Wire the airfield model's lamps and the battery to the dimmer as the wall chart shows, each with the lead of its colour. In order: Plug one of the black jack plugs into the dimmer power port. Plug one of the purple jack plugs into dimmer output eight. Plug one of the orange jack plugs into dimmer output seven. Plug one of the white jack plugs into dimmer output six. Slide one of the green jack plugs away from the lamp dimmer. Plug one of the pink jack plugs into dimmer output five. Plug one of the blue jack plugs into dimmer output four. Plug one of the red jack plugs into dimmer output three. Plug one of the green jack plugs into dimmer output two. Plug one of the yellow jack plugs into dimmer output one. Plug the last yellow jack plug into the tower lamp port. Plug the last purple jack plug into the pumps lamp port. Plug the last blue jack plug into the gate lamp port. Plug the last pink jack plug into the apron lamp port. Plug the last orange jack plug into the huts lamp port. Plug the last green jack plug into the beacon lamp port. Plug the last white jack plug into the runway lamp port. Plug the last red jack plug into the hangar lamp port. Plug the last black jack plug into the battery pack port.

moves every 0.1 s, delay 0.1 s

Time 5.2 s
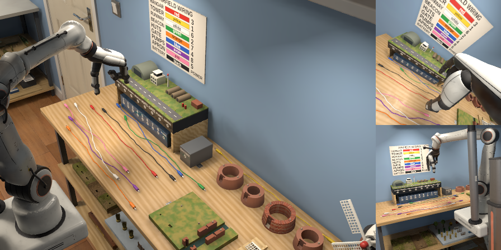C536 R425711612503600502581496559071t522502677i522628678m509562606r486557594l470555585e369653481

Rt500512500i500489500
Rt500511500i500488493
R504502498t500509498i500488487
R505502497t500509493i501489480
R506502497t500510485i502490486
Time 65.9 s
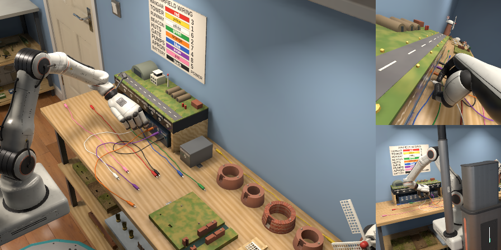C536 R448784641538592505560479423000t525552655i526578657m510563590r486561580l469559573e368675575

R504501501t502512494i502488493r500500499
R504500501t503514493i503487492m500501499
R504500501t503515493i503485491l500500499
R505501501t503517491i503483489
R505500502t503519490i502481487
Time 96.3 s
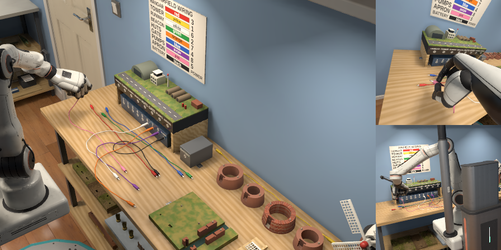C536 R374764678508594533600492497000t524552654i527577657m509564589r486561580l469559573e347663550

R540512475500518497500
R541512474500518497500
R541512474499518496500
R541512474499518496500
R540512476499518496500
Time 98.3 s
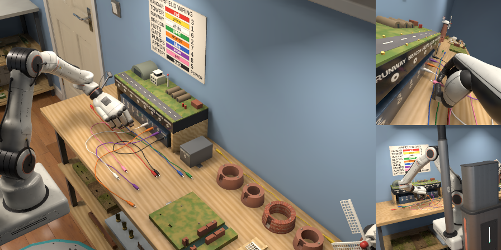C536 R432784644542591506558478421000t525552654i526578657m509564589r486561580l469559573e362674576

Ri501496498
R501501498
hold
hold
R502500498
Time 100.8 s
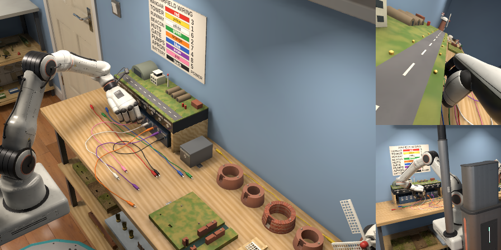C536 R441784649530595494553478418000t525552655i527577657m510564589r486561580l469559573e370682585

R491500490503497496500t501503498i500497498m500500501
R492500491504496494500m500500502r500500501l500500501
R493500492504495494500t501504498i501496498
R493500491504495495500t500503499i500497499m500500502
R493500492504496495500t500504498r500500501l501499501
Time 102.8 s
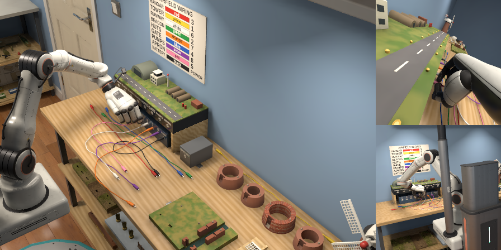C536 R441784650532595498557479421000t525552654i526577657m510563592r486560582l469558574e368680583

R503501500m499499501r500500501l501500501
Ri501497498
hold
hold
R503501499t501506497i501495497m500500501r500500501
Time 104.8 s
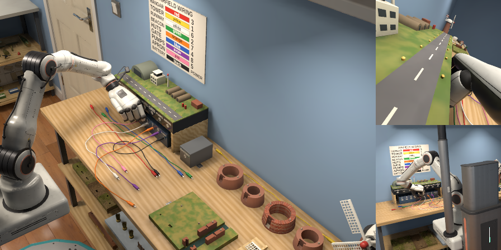C536 R444784652532595499557479420000t522554654i526578657m509564589r486561580l468559572e370682585

R498500496t500501500i500499500
Rt500499500i500501500
Rt499499499i500502499
R500501497t499498499i500502499
R500501497t499497500i499503500
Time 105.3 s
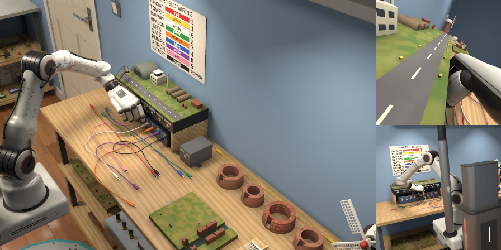C536 R444784652532595499557479421000t522552654i526580657m509564589r486561580l468559572e370681585

Rt501492500i499509500m500499506r500497504l501498504
Ri499509500m500498510r500498504
Rt502496501m500498511r500497509l501498508
Rm500500508r500499506l501499506
R500500497m500501505
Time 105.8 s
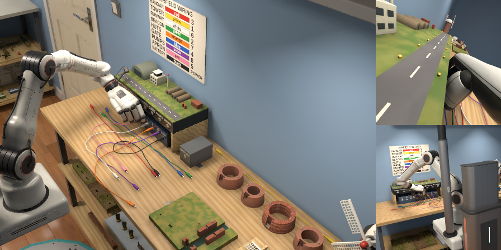C536 R443784652532595499557479421010t523544655i525590657m509561600r486558587l469556579e370681584

R495495494500499500500t501500500m500500503r500500503l500500502
R489489491501497500500m500500503l500500503
R483488494502492501500r500500503
R480492500502487501500r500500503
R478495507502485501500r500499502l501499501
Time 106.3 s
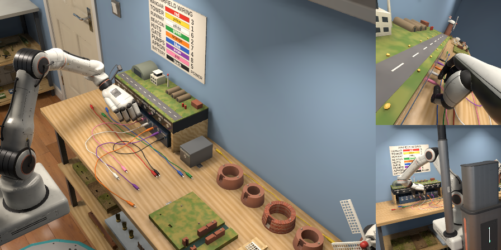C536 R437780651532595504564481426011t524544655i525590657m509561605r486558592l469556584e366676579

R478498513502484502500
R478500516502483503500
R480502517502483503500
R481503518503483503500
R481504519503483503500
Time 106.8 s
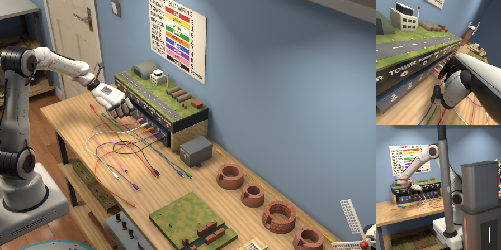C536 R426779659526595515583486446011t524544655i525590657m509562605r486557594l470555585e359670570

R481503519502483503500
R481503519502483503500
R482503519502483503500
R482504519502483503500
R482504520502483504500
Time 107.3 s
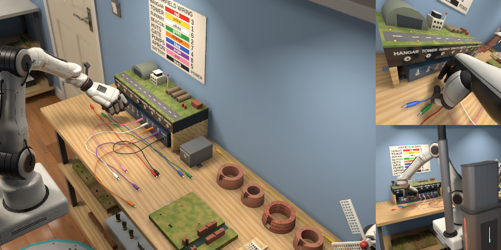C536 R414781671515596524596491475011t524544655i525590657m509562605r486557594l470555585e356668566

R482504520502483504500
R482504520502483504500
R483506520502483504500
R486508516501485503500
R490511512501487503500
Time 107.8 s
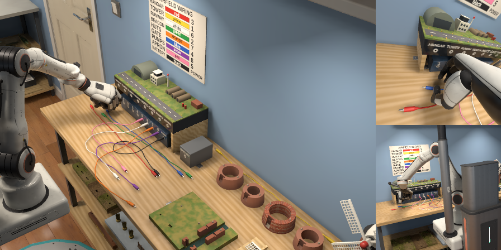C536 R401784684500596529600498509011t524544655i525590657m509562605r486557594l470555585e355668565

R495512506501491502500
R500512501501496502500
R502508499501498501500
hold
hold
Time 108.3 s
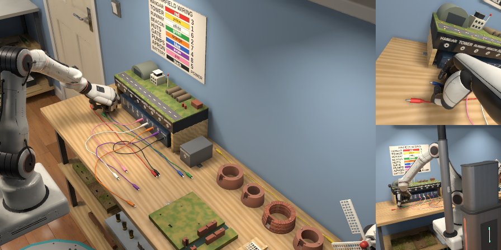C536 R398789687494596529598500521011t524544655i525590657m509562605r486557594l470555585e356669567

hold
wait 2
R505503498t500505500i501494500
R507506498
R505510499i501494500
R503511499t500502500i500494500
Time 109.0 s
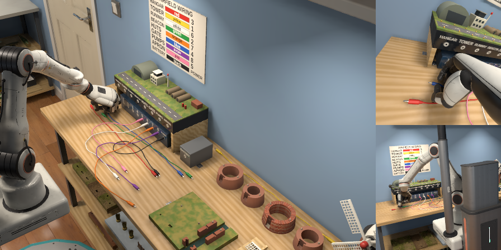C536 R400791687494596529598500521004t524548655i526585657m509562605r486557594l470555585e357669568

R502508499t500502500i500494500
R502505498t500503500i501494500
Rt500504500i501494500
Rt500502499i500497498
Rt501506496i501494495m500500496r500501497l500501497
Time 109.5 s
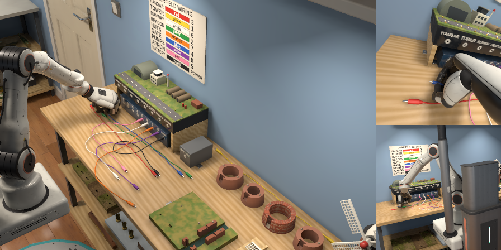C536 R400793687494595529598500521000t525550655i526578658m509562605r486557594l470555585e358670570

Rt501511494i502489493m500499495r500500496l501500496
Rt501512494m500500495r500500496l501501496
Rt501513495i502488494m500500495r500500496l501501496
R501500499t501512495i502489495m500500495r500500496l501501496
R501495499t501511496i502490496m500500496r499501496
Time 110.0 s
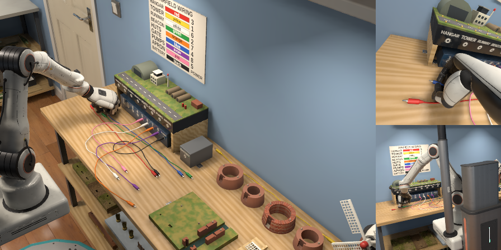C536 R400794687494596529598500521000t525551654i526577656m509562599r486557589l470556580e357670570

R501489499t500508496i501492496m500500496r499501496l500501497
R502480499500500500500t500504498i501496498m500500496r500501496l500501497
R502473499500501500500i501497498m500500496r500501496l500501497
R501472498500505499500m500501497l500501497
R500476498500509499500m500502498r499502498
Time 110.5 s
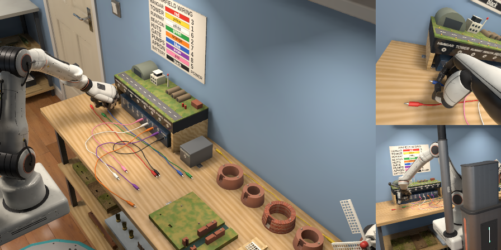C536 R400784687495595529598500519000t525551654i526577657m509562591r486558582l470558574e356668566

R500481499501513498500t500505498i500495498m500502498l500501499
R500486498501517497500i501494497r499502499
R499488498501518496500t501507497r500502499
R500488499501518496500i502493496
R500487499501519496500t501508496i501492495
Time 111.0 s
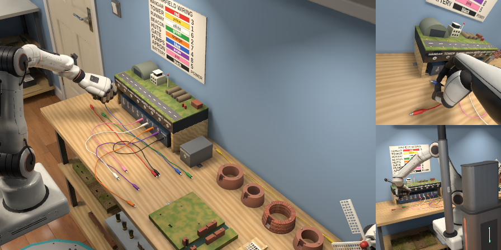C536 R400775687508595531599495491000t525551654i527577657m509564589r486561580l469559572e353668566

R499488498500519496500i501492496
R499488498499519496500t500509496i501491496
R500488498499519496500
R500488497500519496500
R500489496499518496500
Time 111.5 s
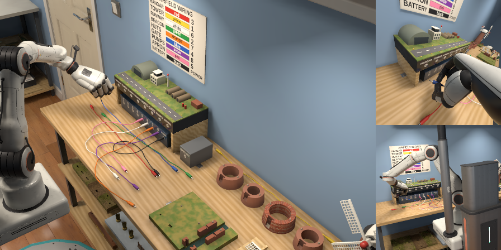C536 R399767686525593526589488456000t525552654i526577657m510564589r486561580l469559572e351672575

R500489495499518496500
R500490494498519495500
R500491492498519495500
R500494489498518496500
R500500479498514497500
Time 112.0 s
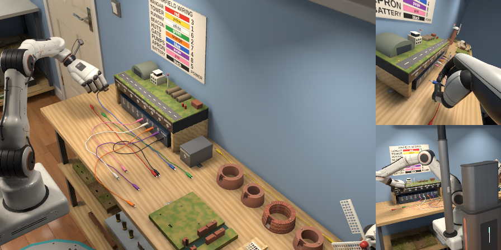C536 R399761683538591513568481429000t525552654i526577657m510564589r486561580l469559572e350679586

R500507468499510498500
R504514457t501508497i501493496
R511520453t501509497i502492496
R521524454t501509496i502492495
R529525460
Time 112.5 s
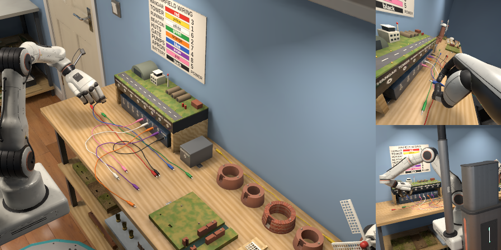C536 R400768663542591508558480421000t525552655i527577657m510564589r486561580l469559572e350675580

R538524469499501500500i501491495
R544523477
R543521487
R537518494
R527515500
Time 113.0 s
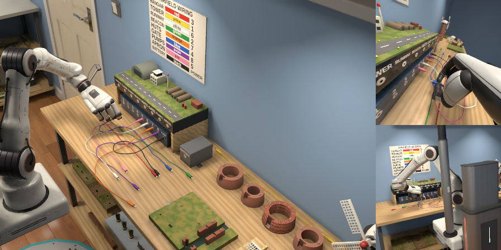C536 R420780651541591507558480421000t525552655i526577657m510564589r486561580l469559572e357673576

R517512503
R509507502
Rt500508496i501493496
Rt500507497i501494497
Rt500504498i501496498
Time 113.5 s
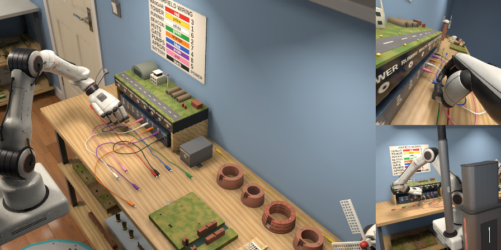C536 R426784652541591506558479421000t525552655i526577657m510564589r486561580l469559572e360676580

hold
Rm500500501
hold
R502500499
R507500503499501501500
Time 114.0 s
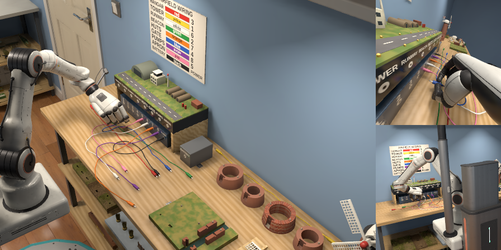C536 R426784652542591507558479421000t525552655i526577657m509564590r486561580l469559572e360676580

R512500507498503502500
R515501509497505504500
R516501510497505504500
R514501508t501506497i501495497
R510501504i501494497m500500499
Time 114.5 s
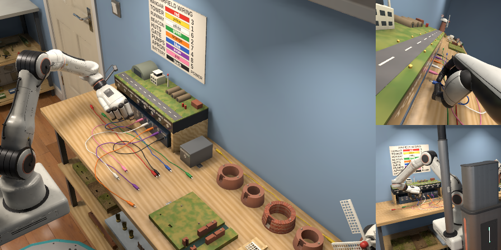C536 R432784657537593500553479418000t525552655i526577657m509564590r486561580l469559572e364681586

R506500502t501507497i501493496
R505499501t500505498i500496498
R504500500t500504498
R503501499m500500501
hold
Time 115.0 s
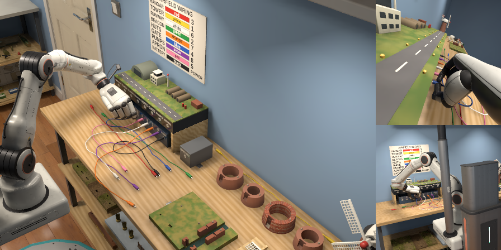C536 R435784659537593500553479418000t525552655i526577657m510564589r486561580l469559572e366683588

Rr500500501
hold
hold
R503500499t501506497i501494497m500500501l501499501
R505500500t501509496i502492495
R505501500t502510496i502491495m499500500r499500499
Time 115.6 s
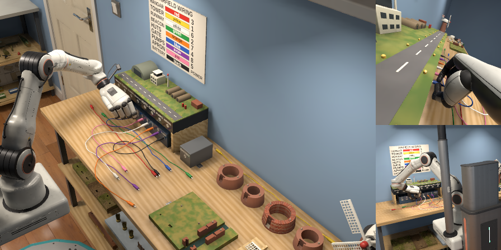C536 R435784659537593500553479418000t525552654i526577657m510564590r486561581l469559573e366683589

R504501500t502512495i502489494m500500499l500501499
R504500501t502513494i502487493
R505500501t503515492i503485491
R505500501t503517491i504484490
R507500502t503519491i504482489
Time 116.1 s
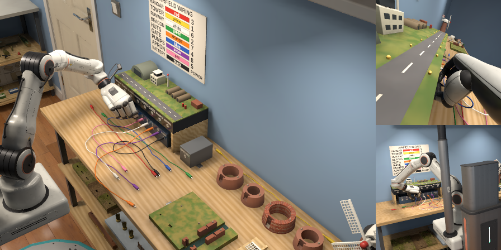C536 R436784660537593500553479418000t524552654i526577657m510564590r485561580l469560572e367684589

R508500503
R509500503
R508500503
R508500503
hold
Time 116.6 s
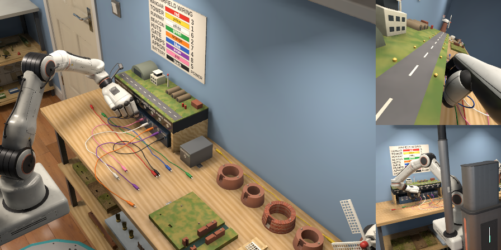C536 R437784661537593500553479418000t523553654i526578657m510564590r485561580l469560572e367685590

hold
R501500498t503509496i502490495
R498500495t500500499i500499500
Rt500499500i500501500
Rt499499500i500502500
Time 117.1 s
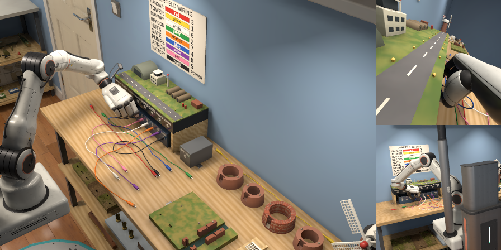C536 R437784661538593501553479418000t523552655i526578658m510564590r485561580l469560572e367685590

Rt499498500i499503500
Rt499497500i499503500
Rt501492500i499510499m500499506r500499502l501498504
Ri499509499m500498510r500497509l500498504
R500500497m499498510r500499507l501497508
Rt501499500m499500508r500499503l501499505
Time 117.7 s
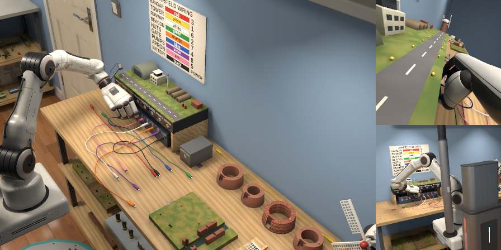C536 R436784660537593500553479418009t523545655i525588657m510562596r485559583l469558575e367685590

Rm500499504r500500503l501500504
Rm500500503l501500502
Rm500501503r500500503l500500502
Rr500500503l500500502
R498497495l501500502
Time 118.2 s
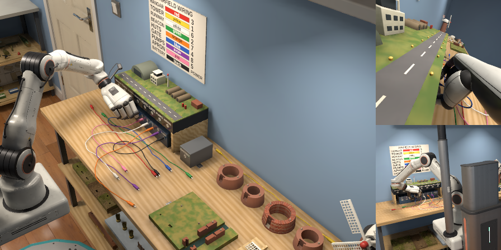C536 R436784660537593500553479418011t524544655i525590657m509561604r486558590l469556582e367684589

R492492491500498500500r500499502
R486489491501494501500r500499502l501499501
R483490495501489501500
R480492500501485502500
R477496505501483502500
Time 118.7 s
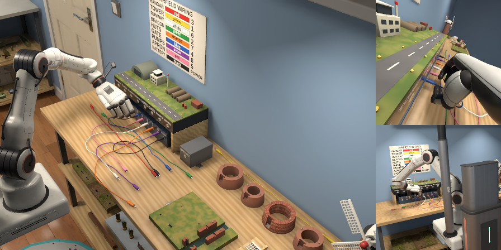C536 R430780658536593505561480423011t524544655i525590657m509562605r486557593l470555584e363678583

R477498509501483502500
R478500511501483502500
R478501512502483503500
R479502512502482503500
R480502513501482503500
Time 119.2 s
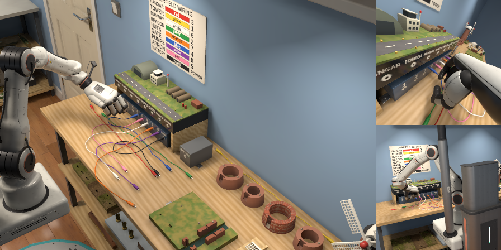C536 R418779664530594516581484444011t524544655i525590657m509562605r486557594l470555584e356671573

R480503514501482503500
R480503514501482503500
R481502514501483503500
R480502515501483503500
R480503515501482504500
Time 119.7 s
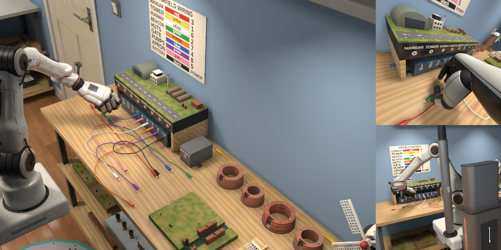C536 R404781674517595526597489476011t524544655i525590657m509562605r486557594l470555584e353668566

R480503515500482504500
R481503515500482503500
R481503515501482503500
R481502515501482503500
R481502515500483503500
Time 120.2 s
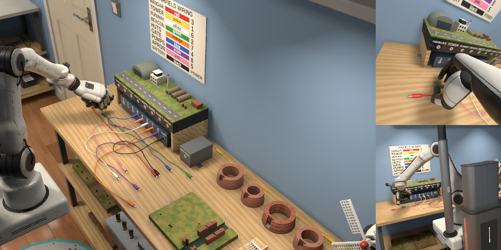C536 R391783684503596529599494510011t524544655i525590657m509562605r486557594l470555584e352667563

R481504516499482503500
R483507515499483503500
R487509511500486503500
R492511507501489503500
R498513502500493502500
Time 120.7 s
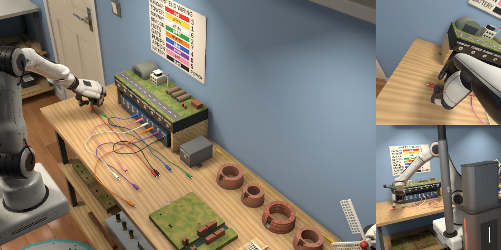C536 R380785692490596526592499540011t524544655i525590657m509562605r486557594l470555584e352667564

R502511499500497501500
hold
hold
hold
R502500499
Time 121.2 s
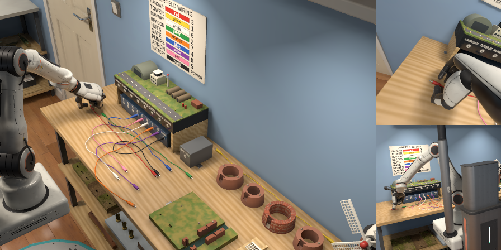C536 R379789693487596525589500546011t524544655i525590657m509562605r486557594l470555584e353668566

hold
hold
R503500500
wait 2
R502500499
hold
Rt500503500i500497500
R503503499501499500500t500505500i501494500
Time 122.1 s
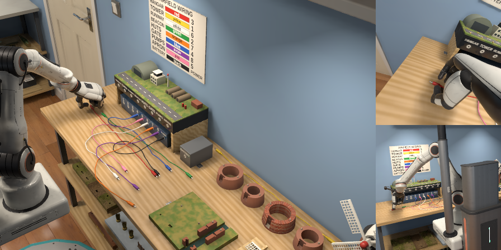C536 R379789694487596525589500546011t524544655i525590657m509562605r486557594l470555584e353668566

R504506499
R504509499t500503500i501494499
R503511499t500502500i500494500
R502509498t500502500i500495500
R502505498t500503500i501495500
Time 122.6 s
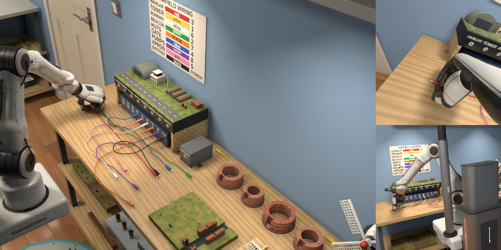C536 R380793694486596525588500547002t524549655i526582657m509562605r486557594l470555584e354669569

Rt500504500i501495500
Rt500499500i500499500
Rt500504498i500496497m500500498r500500498l500500499
Rt501509495i501491494m500499495r500500496l501500496
Rt501513494i502488493r500500496
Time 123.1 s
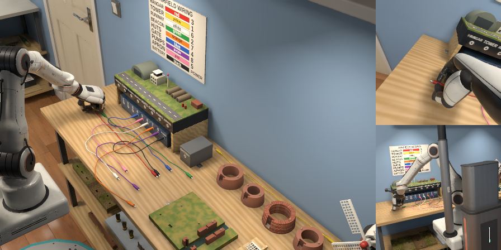C536 R380794694486596526588500547000t525551654i526578656m509562604r486557592l470555584e354669569

Rm500500495r500500496l501501496
Rt501511496i502490495m500500495r500500496l501501496
Rt501507498i501494498m500500496r500501496
R502500499t501504498i501496498m500500496r500501496l500501497
R502496499t501505498i501495498m500500496r500501496l500501497
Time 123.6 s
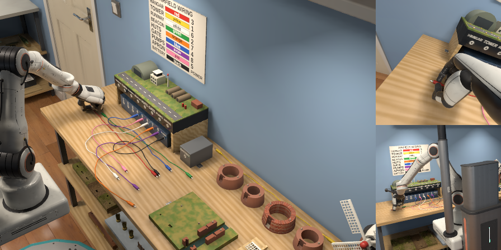C536 R380794694486596526588500547000t524552654i526578656m509562596r486557586l470557577e354669569

R502490499t501504498i501496498m500500496r500501496l500501497
R502480499m500501496r500501496l500501497
R501473498r499501497
R501469498501503500500m500502498r499502498l500501498
R502468498501508499500l500501499
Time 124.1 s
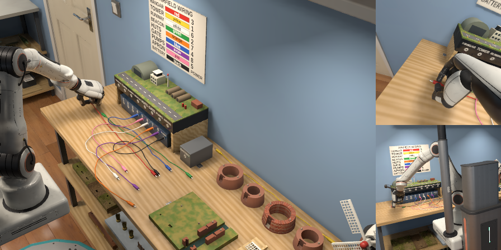C536 R380786694487596526588500547000t525552654i527578657m509563590r486559580l469558573e353667564

R502468497501512499500t501505498i501495497m500501499r500502499
R503470496501516498500t501506498i501494497
R507472493501518497500t501507497
R510475489501518497500t501508497i501493496
R515481485501517498500i501492496
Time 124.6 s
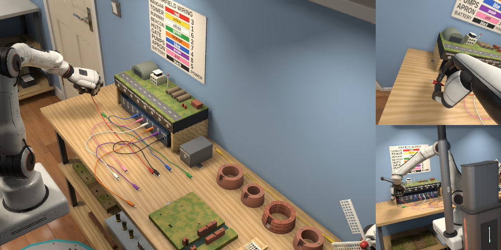C536 R382768692498595531598495520000t525552654i527578657m509564589r486561579l469559572e350665558

R520490481501518498500
R522499480501518497500t501509497i501491496
R522505479500518496500t501509496
R522510480500518496500
R522513481500518497500
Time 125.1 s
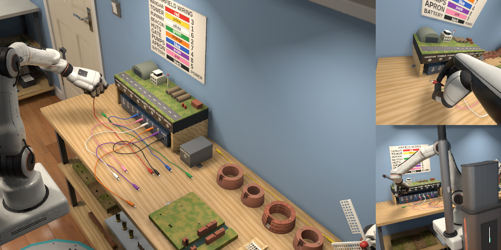C536 R392765681513594532599491487000t525552654i526577657m509564589r486561579l469559572e350665558

R522514480500519497500
R522514481499519496500
R522514481499518496500
R522515481499518496500
R521514481499518496500
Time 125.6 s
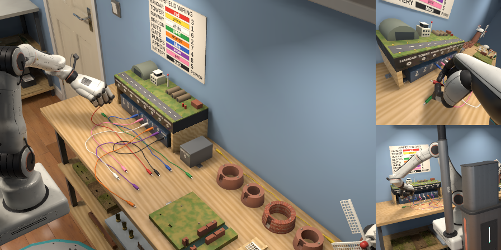C536 R403772671527593525588486455000t525552654i526577657m509564589r486561579l469559572e351668566

R521514482499518496500
R522515482499518497500
R522515484499517497500
R520515488498515497500
R517514492498513498500
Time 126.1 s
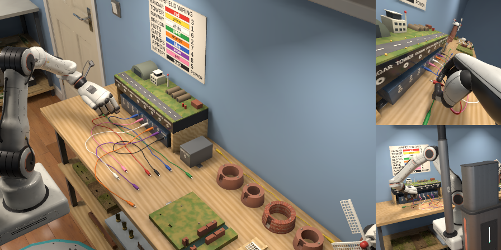C536 R414779662539591513568481429000t524552654i526577657m509564589r486561579l469559572e355673577

R514512498499509498500
R511510501499505499500
R506506501499502499500
hold
Rt501507497i501493496
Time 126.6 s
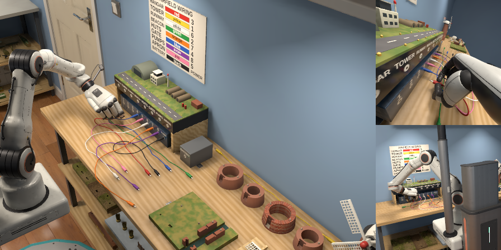C536 R419784661542591506558478421000t524552654i526577657m509564589r486561579l469559572e358680586

Rt501505498i501495497
Rt501504498i501496498
Rm500500501l501500501
R501500497r500500501
hold
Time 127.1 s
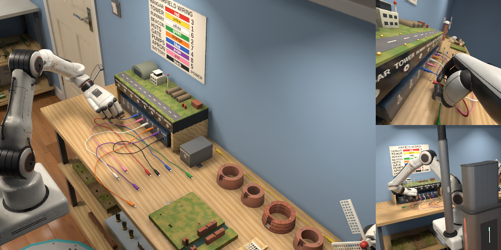C536 R419784661542591506558478421000t525552655i526578657m509564589r486561579l469559572e358680586

R501500498
hold
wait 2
R507500502500500501500
R513500506
R517500509500501501500
